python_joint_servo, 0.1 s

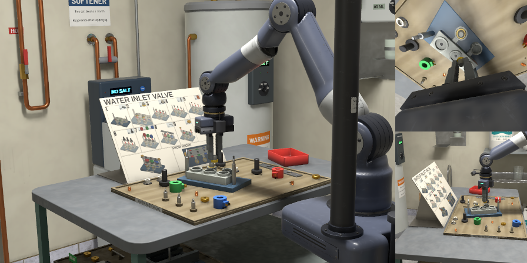R joints -21 39 80 0 60 21, 513 180 103, 0 1 -100, 0 -100 -1, 15. Torso joints 544. Base. Camera -988 910 501, 90 -40 -19, -41 -91 -2
arm.servo_j([-0.374, 0.688, 1.402, 0.008, 1.046, 0.371])
arm.gripper.move(0.015)
torso.move(0.544)
base.move(0.000, 0.000, 0.000)

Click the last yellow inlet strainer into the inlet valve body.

arm.servo_j([-0.305, 0.693, 1.447, 0.003, 0.996, 0.305])
arm.gripper.move(0.007)
